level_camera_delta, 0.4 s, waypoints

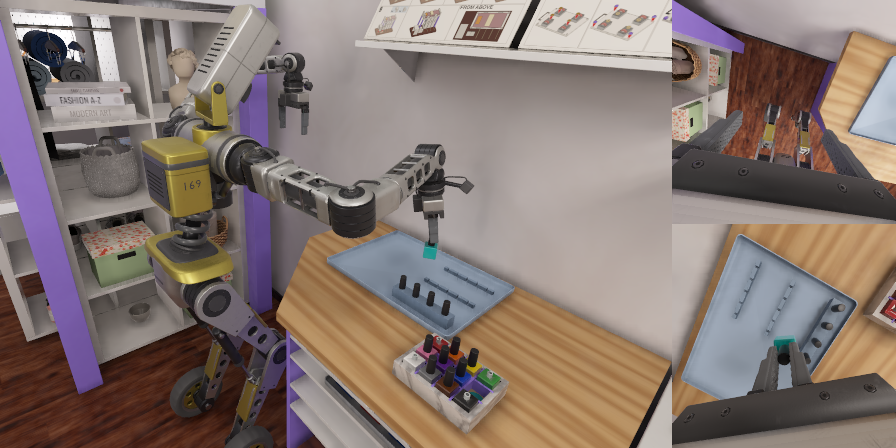R 274 449 892, 20 98 -2, -13 1 -99, 16. L -133 294 1365, 0 100 0, 69 0 -72, 110. Base. Camera 628, 2 43 90, 100 -5 0

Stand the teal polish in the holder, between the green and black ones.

R514499349499527500484 L500500500500500500500 B500500500
